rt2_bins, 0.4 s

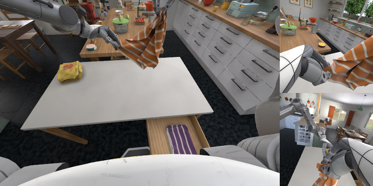R 604 -133 1313, -34 32 -89, 32 92 21, 0, tips 18 45 133, 24 60 136, 6 61 136, -11 54 132. L 643 66 1166, -18 -69 -70, -97 24 0, 0, tips 18 -48 132, 26 -59 135, 6 -57 134, -11 -53 132. Base. Camera 131 -6 1413, 60 -5 -80, -9 -100 0

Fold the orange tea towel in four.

0 132 119 112 131 137 98 255 128 128 128 128 128 128 128 128 128 128 128 128 130 129 148 172 119 125 255 128 128 128 128 128 128 128 128 128 128 128 128 128 128 128
